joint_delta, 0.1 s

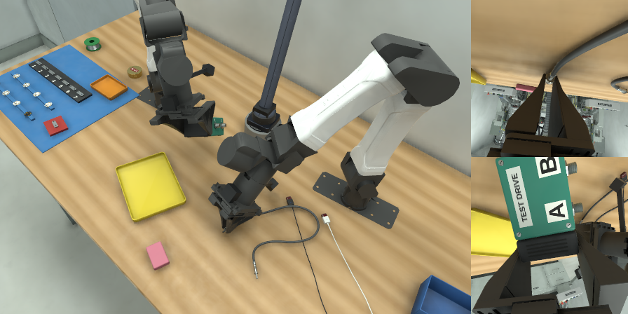R joints 53 -17 118 54 87 36, 192 -68 132, 21 37 -91, -34 90 29, 60. L joints 47 -7 145 3 109 22, 303 96 13, 64 -22 -73, 32 95 0, 12. Camera 621 315 719, -54 -35 -77, -56 83 2

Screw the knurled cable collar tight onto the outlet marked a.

R504466526438525493490 L499480477554496498490
